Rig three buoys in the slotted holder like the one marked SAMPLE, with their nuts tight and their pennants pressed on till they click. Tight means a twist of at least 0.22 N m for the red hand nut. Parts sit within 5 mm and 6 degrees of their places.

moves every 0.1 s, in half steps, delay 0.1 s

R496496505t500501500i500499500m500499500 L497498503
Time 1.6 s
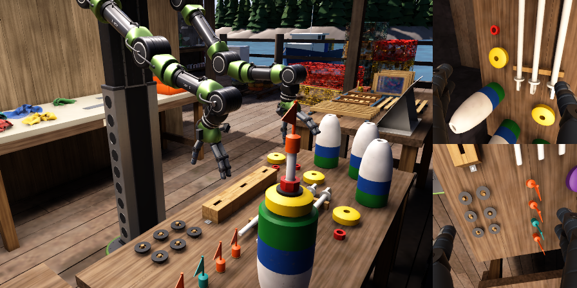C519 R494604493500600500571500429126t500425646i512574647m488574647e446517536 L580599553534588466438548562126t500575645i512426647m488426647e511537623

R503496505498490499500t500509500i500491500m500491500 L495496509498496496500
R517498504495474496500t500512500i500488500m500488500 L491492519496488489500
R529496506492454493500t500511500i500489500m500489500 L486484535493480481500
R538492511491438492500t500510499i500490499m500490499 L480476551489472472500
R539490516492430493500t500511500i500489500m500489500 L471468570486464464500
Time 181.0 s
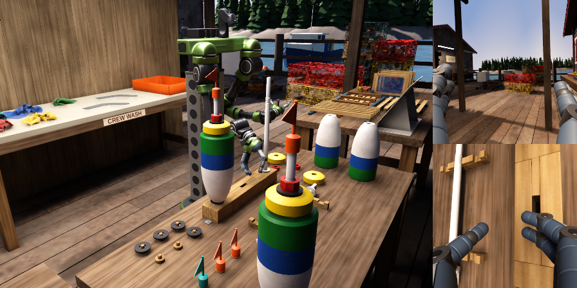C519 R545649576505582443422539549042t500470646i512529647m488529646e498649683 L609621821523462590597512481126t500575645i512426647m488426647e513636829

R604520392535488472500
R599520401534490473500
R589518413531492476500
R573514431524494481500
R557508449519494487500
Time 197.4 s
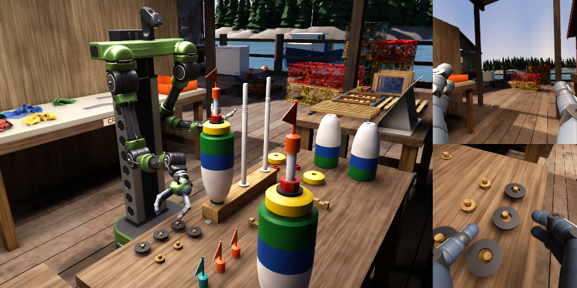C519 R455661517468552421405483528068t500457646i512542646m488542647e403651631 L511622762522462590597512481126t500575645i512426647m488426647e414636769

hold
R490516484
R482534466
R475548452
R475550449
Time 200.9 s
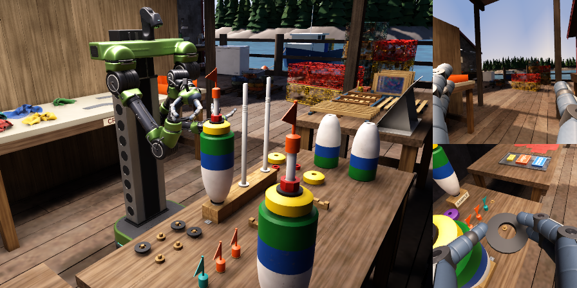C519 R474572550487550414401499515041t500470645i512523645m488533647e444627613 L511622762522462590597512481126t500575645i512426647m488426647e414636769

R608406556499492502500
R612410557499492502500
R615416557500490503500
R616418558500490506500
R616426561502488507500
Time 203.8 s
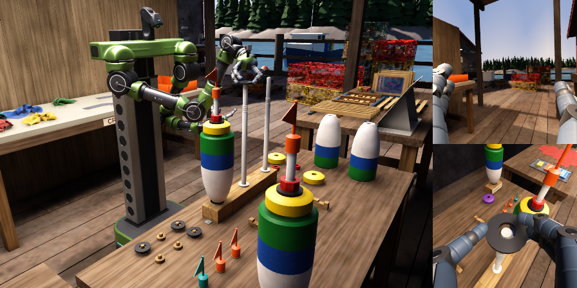C519 R530550579492553416402482498041t500470645i512523645m488533647e475592633 L511622763522462590597512481126t500575645i512426647m488426647e414635769

R497544500
R496568499
R497588500
R497608500
R497618500
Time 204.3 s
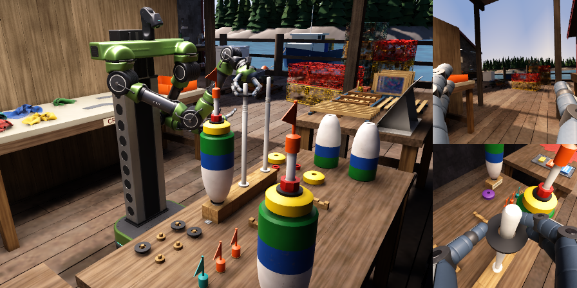C519 R530567579492553416402483498041t500470645i512523645m488533647e469605634 L511622763522462590597512481126t500575645i512426647m488426647e414635769

R497622500
R497624500
R496624502
R496624502
R497624500
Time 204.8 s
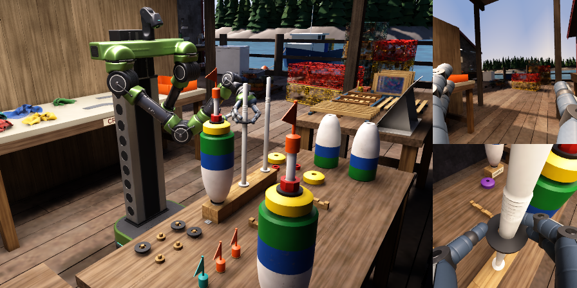C519 R530595579492553416402483498041t500470645i512523645m488533647e457623637 L511622763522462590597512481126t500575645i512426647m488426647e414635769

R497624500
R497624500
R497624500
R497626500
R497624500
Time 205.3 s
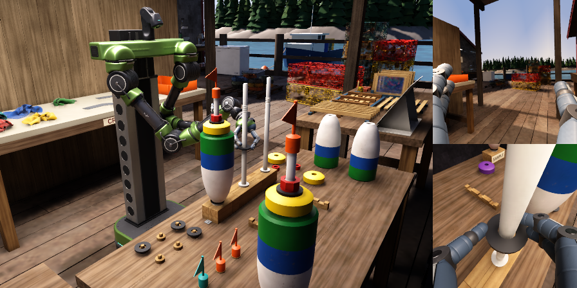C519 R530624579492553416402482498041t500470645i512523645m488533647e444635639 L511622762522462590597512481126t500575645i512426647m488426647e414635769

R497624500
R497622500
R497616500
R497604500
R497584500
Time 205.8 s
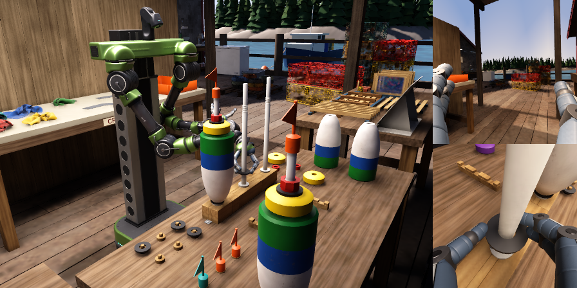C519 R530651579492553415402482498041t500470645i512523645m488533647e435641640 L511622762522462590597512481126t500575645i512426647m488426647e414636769

R499562502t500506499m500490498
R499534502500498500500t500502500m500497500
Rt500499500i500501500m500501500
R497502500t500498500i500502500m500502500
Rt500497500i500504500m500503500
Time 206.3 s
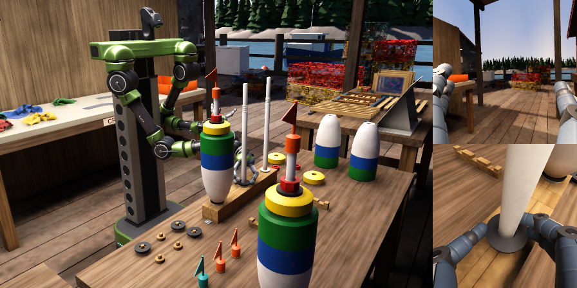C519 R530659580493553415402482498044t500469645i512524645m488535647e433642641 L511622762522462590597512481126t500575645i512426647m488426647e414636769

Rt500496500i500505500m500504500
Rt500492500i500512501m500507500
Ri500512501m500504499
Ri500510501m500501499
Rt500497500
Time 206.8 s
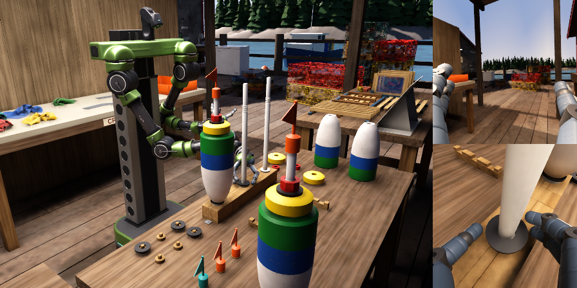C519 R530659579493553415402482497060t500461645i512537646m488540646e433642641 L511622762522462590597512481126t500575645i512426647m488426647e414636769

R499500502m500499500
Rt500498500
Rt500498500
R500500500
Rt500497500
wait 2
R501480530
R500462555t500501500
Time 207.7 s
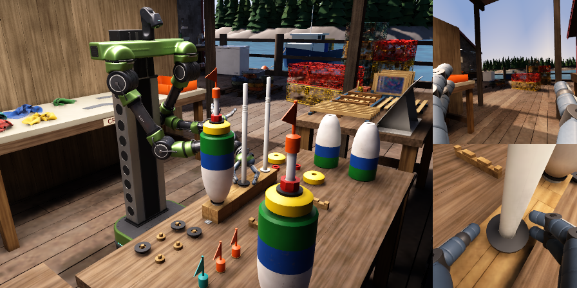C519 R530659580493553415402482497064t500458645i512539646m488539646e433642641 L511622762522462590597512481126t500575645i512426647m488426647e414636769

R486452565501494498500
R466458552501486498500t500499500i500504500m500503500
R431468528504474498500
R402476500507466498500
R378488463508464499500
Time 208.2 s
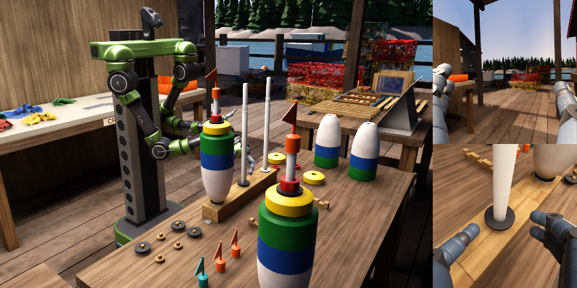C519 R523651591503554416402483486067t500457645i512541646m488541646e421648644 L511622763522462590597512481126t500575645i512426647m488426647e414636769

R372498431507468501500
R373508406503472503500
R379514395500478503500
R383518391500480503500
R386518391500482503500
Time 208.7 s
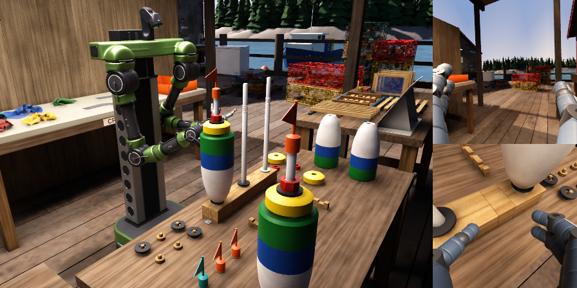C519 R496652573521558421409483463068t500457645i512542646m488542646e396653644 L511622762522462590598512482126t500575645i512426647m488426647e414636769

R387516386497484503500
R392514383496486502500
R404510375494486498500
R421506368494486495500
R453508364494488495500
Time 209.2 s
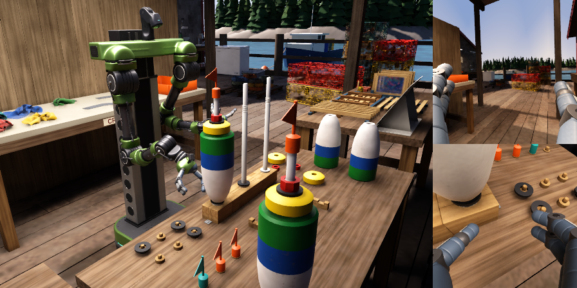C519 R472655546531557424414482452068t500457645i512542646m488542646e392653643 L510622762522462590598512481126t500575645i512426647m488426647e414636769

R484518372495488496500
R512528397495490496500
R526532427497492497500
R523524461
hold
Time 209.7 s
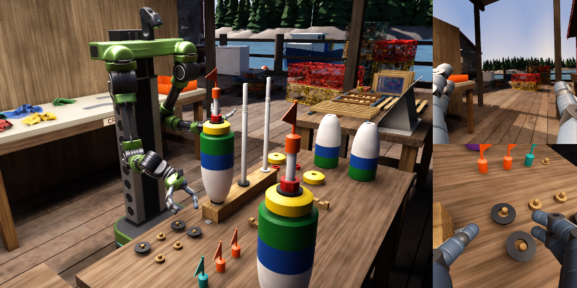C519 R471661522539553425418484445068t500457645i512542646m488542646e398651628 L511621762522462590597512481126t500575645i512426647m488426647e414636769

hold
hold
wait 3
R500498503
hold
hold
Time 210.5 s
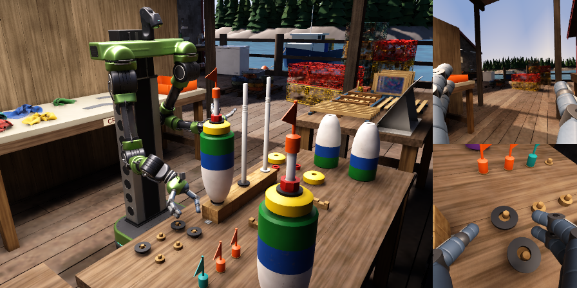C519 R472662521540553425418484445068t500457645i512542646m488542646e398651628 L511621762522462590598512481126t500575645i512426647m488426647e414636769

hold
R510514485
R519532469
R526546454
R526550451
R521544457500498500500
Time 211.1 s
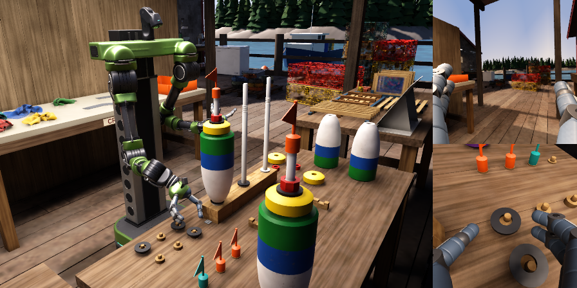C519 R476668515540553425418484445068t500457645i512542646m488542646e401649622 L511621762522462590598512481126t500575645i512426647m488426647e414636769

R517534468t500504500i500496500m500496500
R509518481t500512500i500488500m500488500
Rt500512500m500488500
R500498500498502499500t500512500i500488500m500488500
Rt500501500i500500501m500499500
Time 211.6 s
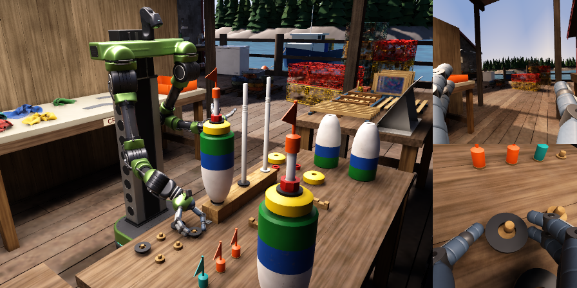C519 R479674510540553425419484444049t500467645i512533646m488533647e403647618 L511621762522462590598512481126t500575645i512426647m488426647e414636769

Rt500503499i500499500m500497499
R499498502500500500500t500506498i500498499m500494498
Rt500509498i500495499m500492499
R499494502
R499466502t500509498i500495499m500489498
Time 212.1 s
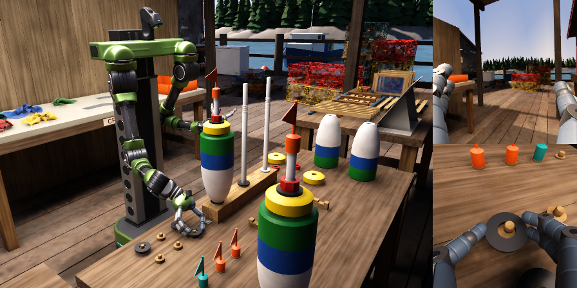C519 R479674510540553425418484445044t500470645i512528646m488534647e403647619 L511621762522462590598512481126t500575645i512426647m488426647e414636769

R498436506t500508499m500487498
R483420522500502503500
R464420545500502506500i500498500m500486498
R449420575501504508500
R443414599501506511500
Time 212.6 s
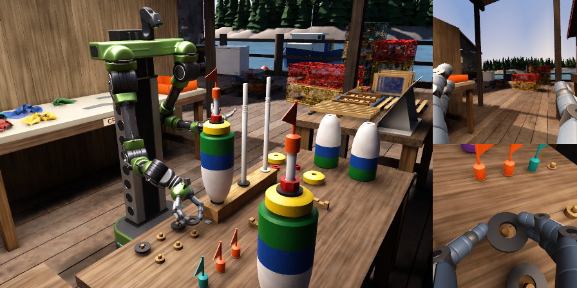C519 R475660515538554425418482446041t500470645i512524645m488534647e401649623 L511622762522462590598512481126t500575645i512426647m488426647e414636769

R456406615501510511500
R472402624502512510500
R495398625503512508500
R513396622503512508500
R533392618503512505500
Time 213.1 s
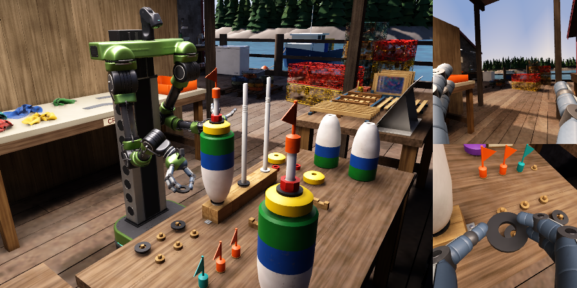C519 R468638541528557423416476452041t500470645i512523645m488534647e399652633 L510621762522462590598512481126t500575645i512426647m488426647e414636769

R548392613502512501500
R563390605501512498500
R574392595500512497500
R583390588498512493500
R588390582498512490500
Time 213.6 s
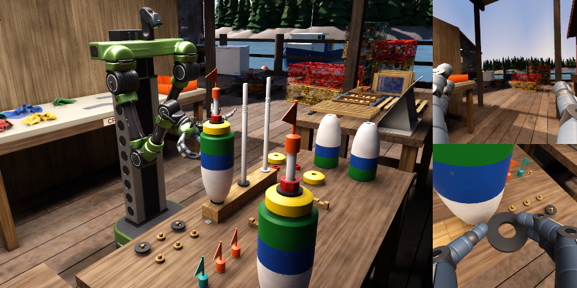C519 R480614564520558421412476460041t500470645i512523645m488534647e417647630 L511622762522462590598512481126t500575645i512426647m488426647e414636769

R591388576498510487500
R590388573498508487500
R590386570496508486500
R590386570496508486500
R591384569498508487500
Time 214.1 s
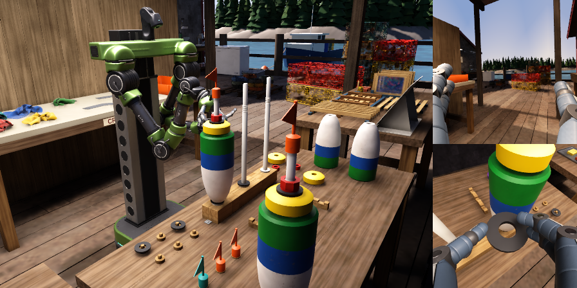C519 R501589581519554418407484468041t500470645i512523645m488534647e445633632 L511622762522462590597512481126t500575645i512426647m488426647e414636769

R590384567498506490500
R588384566499506492500
R590384564498506493500
R594384563500506494500
R598388561501506496500
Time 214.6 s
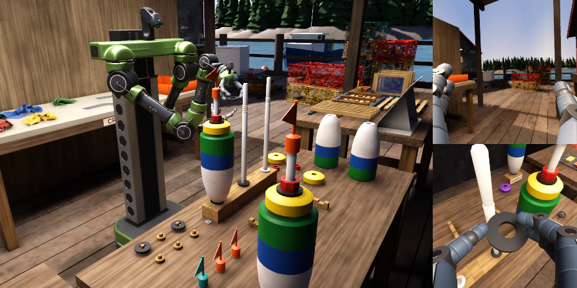C519 R523563596517553417404490474041t500470645i512523645m488534647e468609642 L511622762522462590597512481126t500575645i512426647m488426647e414635769

R604396563501506498500
R610412566500504503500
R610442571499504507500
R604472572498502509500
R588500563498500509500
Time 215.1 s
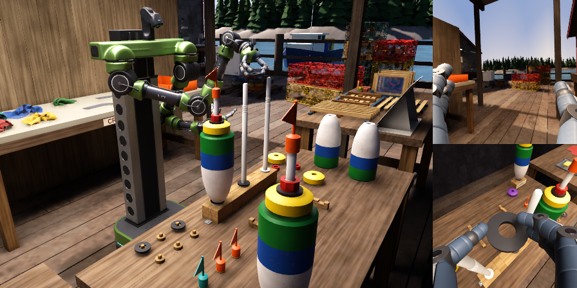C519 R547543611512554416403487479041t500470645i512523645m488534647e479583653 L511622763522462590597512481126t500575645i512426647m488426647e414635769

R566514549498500509500
R537516527
R515510510
hold
hold
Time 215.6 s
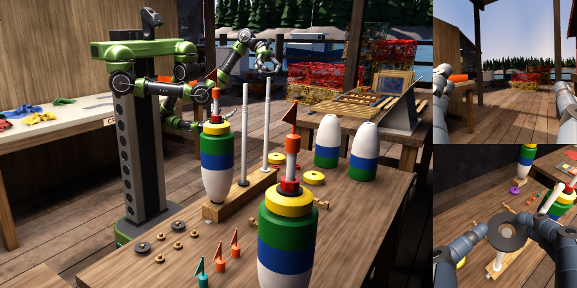C519 R559545619508553416404482479041t500470645i512523645m488534647e480577657 L511622763522462590597512481126t500575645i512426647m488426647e414635769

hold
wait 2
R496498499
R494498498
hold
hold
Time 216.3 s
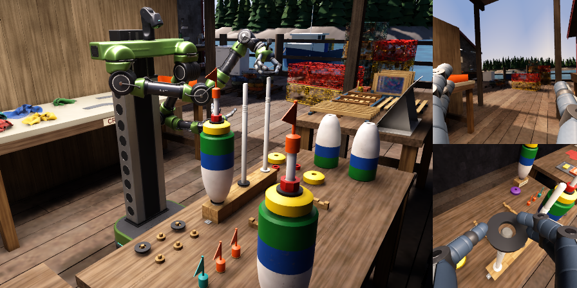C519 R559545619509553416404483479041t500470645i512523645m488534647e480577657 L511622763522462590597512481126t500575645i512426647m488426647e414635769

hold
R495508493502500501500
R498516487503500503500
R498520487
R498518493
R496516499
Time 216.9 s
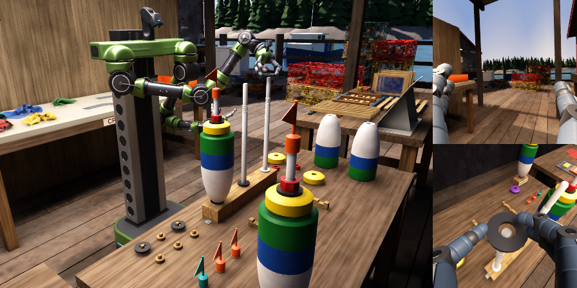C519 R559548617508554416404482479041t500470645i512523645m488534647e480579656 L511622762522462590597512481126t500575645i512426647m488426647e414635769

R496518502
R496530502
R497544500
R497568500
R497588500
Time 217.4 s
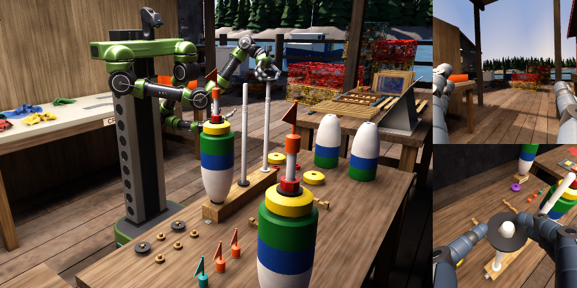C519 R559555617508554416404482479041t500470645i512523645m488534647e478586656 L511622763522462590597512481126t500575645i512426647m488426647e414635769

R497606500
R496616499
R496622499
R496624499
R497624500
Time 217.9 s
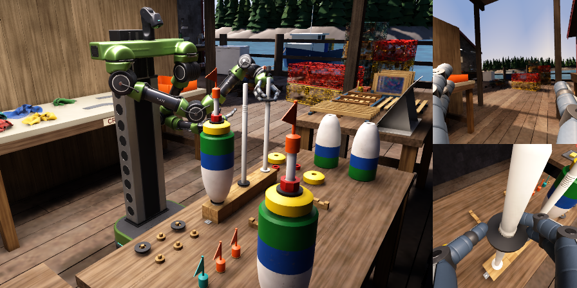C519 R559581617508554416404482479041t500470645i512523645m488534647e471605655 L511622763522462590597512481126t500575645i512426647m488426647e414635769

R497624500
R497626500
R497624500
R497624500
R497624500
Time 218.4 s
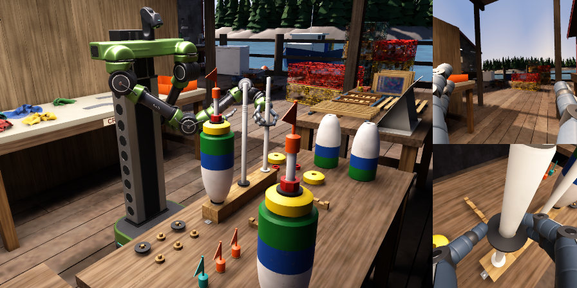C519 R559609617508554416404482479041t500470645i512523645m488534647e461619654 L511622763522462590597512481126t500575645i512426647m488426647e414635769

R497624500
R497624500
R497624500
R497622500
R497614500
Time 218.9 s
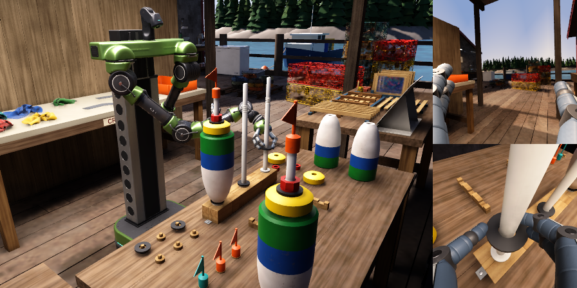C519 R559638617508554416404481479041t500470645i512523645m488534647e454627654 L511622763522462590597512481126t500575645i512426647m488426647e414635769

R497602500
R497584500
R497562500t500505499m500489498
R497534500t500502500m500496499
R497514500500498500500t500499500i500501500m500501500
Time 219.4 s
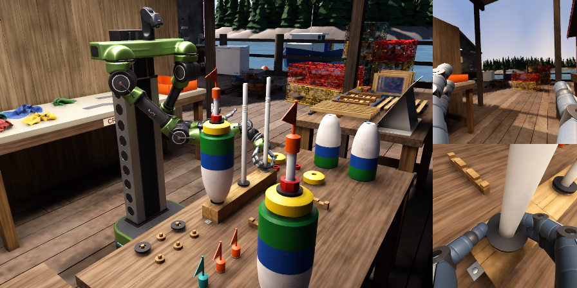C519 R559658618508554416404481479041t500470645i512523645m488534647e451629654 L511622763522462590597512481126t500575645i512426647m488426647e414636769

Rt500498500i500502500m500502500
Rt500497500i500504500m500503500
Rt500496500i500505500m500504500
Rt500491500i500513501m500507500
Rt500490500i500512501m500504500
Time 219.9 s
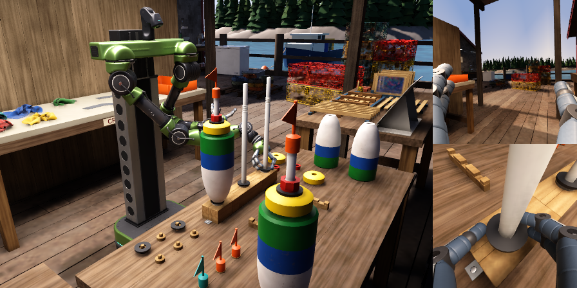C519 R559659618509554416404481478049t500467645i512527645m488538647e451629654 L511622763522462590597512481126t500575645i512426647m488426647e414636769

Rt500490500i500510501m500501500
Rt500492500
hold
Rt500495500 Lt500505498i500495498m500495498
Lt500514493i500486493m500486493
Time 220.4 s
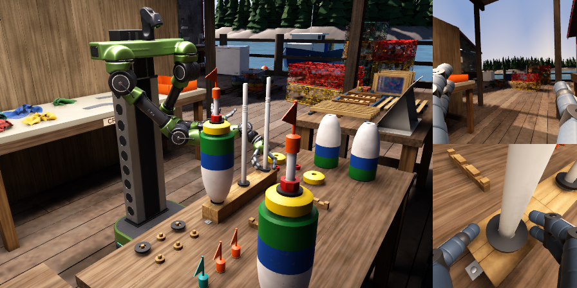C519 R559659618509554416404482478065t500458645i512539646m488540647e451629654 L511622763522462590597512481126t500576645i512425646m488425646e414636769

Lt500522485i500477486m500477486
Rt500498500 Lt500523483i500477484m500477484
Rt500498501 Li500483487m500483487
Rt500499501
Li500496497m500496497
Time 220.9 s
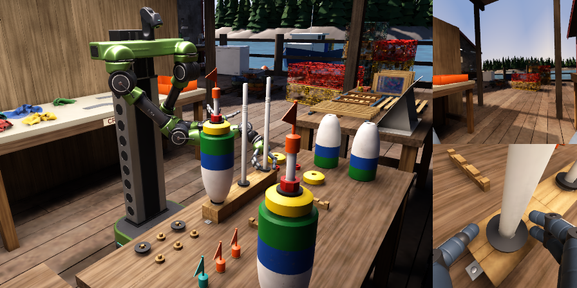C519 R559659618509554416404482478065t500458645i512539646m488540647e451629654 L511622763522462590597512481126t500602628i512399630m488399630e414636769

hold
R497498503t500499500 L501500496502500501500t500495503i500505503m500505503
R495484527t500499500 L521502479514498512500t500487509i500513508m500513508
R487466552t500501500 L547506458529498522500t500487509i500513508m500513508
R466456558496504502500 L574510439545496534500t500497502i500502501m500502501
R438458547492508503500t500502500 L591512425554496541500t500482509i500513507m500513507
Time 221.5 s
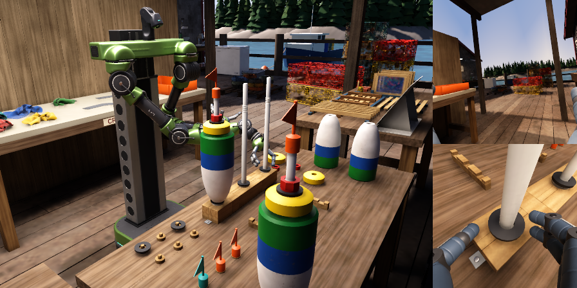C519 R557655625508554416404481479064t500458646i512539646m488540647e450630657 L518623756526452584595526486126t500590636i512409636m488409636e419640764

R402466521485516505500 L604512416560496547500t500494503i500506503m500506503
R374472499479522506500 L610512413562498548500t500478509i500518508m500518508
R355476481475526507500 L613514412563498549500t500501500i500501501m500501501
R349478470475526507500 L613514412564498548500t500487506i500511506m500511506
R349478464474528509500 L613516412566498546500t500512495i500493497m500493497
